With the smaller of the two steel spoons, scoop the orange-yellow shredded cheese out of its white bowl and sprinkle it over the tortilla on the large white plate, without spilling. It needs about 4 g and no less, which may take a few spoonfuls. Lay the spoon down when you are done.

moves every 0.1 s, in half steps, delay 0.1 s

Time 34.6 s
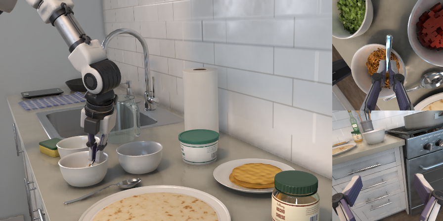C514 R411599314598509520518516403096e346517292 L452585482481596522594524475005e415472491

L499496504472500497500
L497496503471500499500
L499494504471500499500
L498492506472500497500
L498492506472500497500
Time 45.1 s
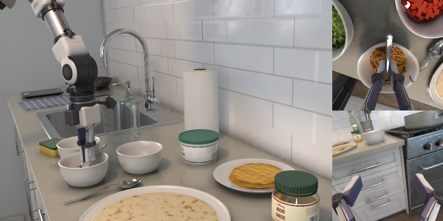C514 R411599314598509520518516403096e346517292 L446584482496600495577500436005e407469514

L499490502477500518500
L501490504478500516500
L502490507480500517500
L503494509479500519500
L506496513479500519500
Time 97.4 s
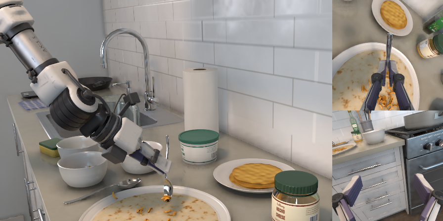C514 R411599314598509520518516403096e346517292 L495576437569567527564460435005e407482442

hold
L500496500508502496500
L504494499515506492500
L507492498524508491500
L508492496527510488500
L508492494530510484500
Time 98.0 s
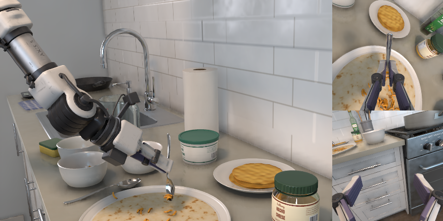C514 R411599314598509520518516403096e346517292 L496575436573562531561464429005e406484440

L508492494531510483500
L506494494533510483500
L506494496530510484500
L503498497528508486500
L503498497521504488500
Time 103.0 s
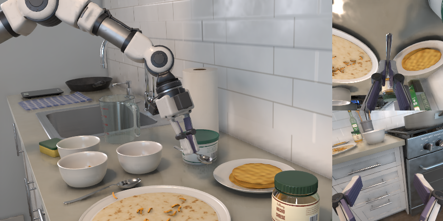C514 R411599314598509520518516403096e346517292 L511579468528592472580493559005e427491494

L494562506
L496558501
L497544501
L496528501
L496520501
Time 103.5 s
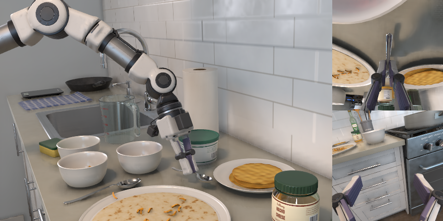C514 R411599314598509520518516403096e346517292 L510593470527590466577501564006e430499497

L497514501
L497510501
hold
hold
L497500501500500500516
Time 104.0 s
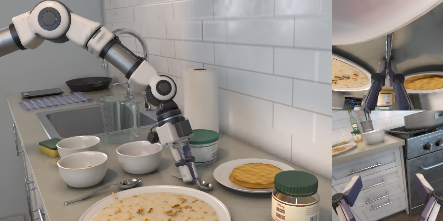C514 R411599314598509520518516403096e346517292 L510596470528590466577500564006e431501496

hold
hold
hold
L498494499
L497482501
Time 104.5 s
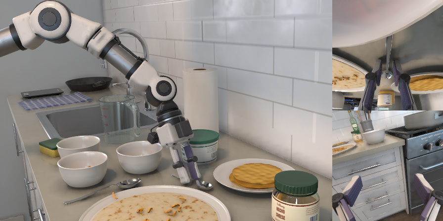C514 R411599314598509520518516403096e346517292 L510596470527590466577500564022e431501496

L495464503
L490436505
L482412511500500500508
L471398520
L457400528500500500523
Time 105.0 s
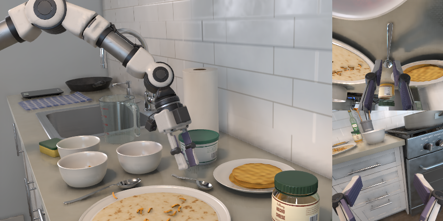C514 R411599314598509520518516403096e346517292 L508583471528590466577500564028e425489501

L447412535
L441426540499500502509
L449448534
L462468526
L479486514
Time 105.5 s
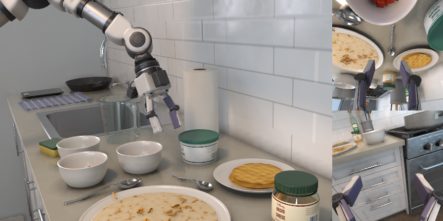C514 R411599314598509520518516403096e346517292 L496564479528590466577500564050e413476514

hold
hold
hold
hold
hold
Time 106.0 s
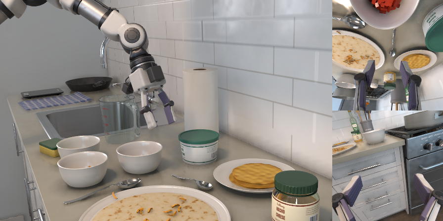C514 R411599314598509520518516403096e346517292 L495564480527590466577501564050e413475515

hold
hold
L498498499
hold
hold
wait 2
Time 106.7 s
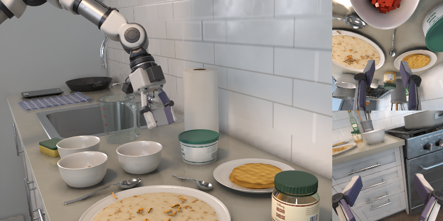C514 R411599314598509520518516403096e346517292 L495564480527590466577501564050e413475515

hold
hold
hold
hold
hold
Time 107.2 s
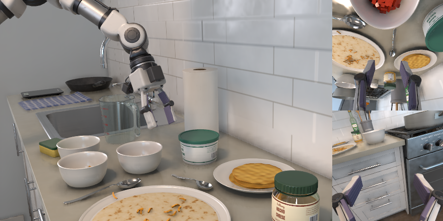C514 R411599314598509520518516403096e346517292 L495564480527590466577501564050e413475515

done
